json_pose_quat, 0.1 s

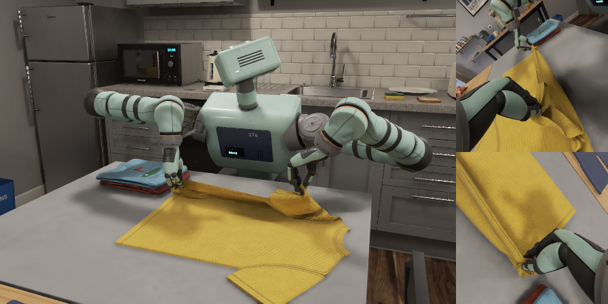R 470 -91 850, -47 0 -88, 88 10 -47, 0, tips 10 30 105, 18 40 105, 3 40 106. L 498 250 898, -15 0 -99, -24 97 4, 0, tips 13 -35 104, 18 -40 105, 3 -41 106. Base. Camera 1370 388 1242, -90 -34 -28, -35 94 0
{"right": {"position": [0.470, -0.091, 0.850], "rotation": [0.179, -0.653, -0.718, 0.161], "gripper": 0.000, "thumb": [0.010, 0.030, 0.105], "index": [0.018, 0.040, 0.105], "middle": [0.003, 0.040, 0.106]}, "left": {"position": [0.498, 0.250, 0.898], "rotation": [0.074, 0.123, -0.990, -0.009], "gripper": 0.000, "thumb": [0.013, -0.035, 0.104], "index": [0.018, -0.040, 0.105], "middle": [0.003, -0.041, 0.106]}, "base": [0.000, 0.000, 0.000]}

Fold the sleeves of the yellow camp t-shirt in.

{"right": {"position": [0.476, -0.091, 0.846], "rotation": [0.204, -0.649, -0.711, 0.180], "thumb": [0.018, 0.070, 0.083], "index": [0.014, 0.016, 0.090], "middle": [0.005, 0.026, 0.097]}, "left": {"position": [0.511, 0.250, 0.889], "rotation": [0.097, 0.127, -0.987, -0.012], "thumb": [0.018, -0.070, 0.083], "index": [0.015, -0.016, 0.090], "middle": [0.005, -0.026, 0.097]}}
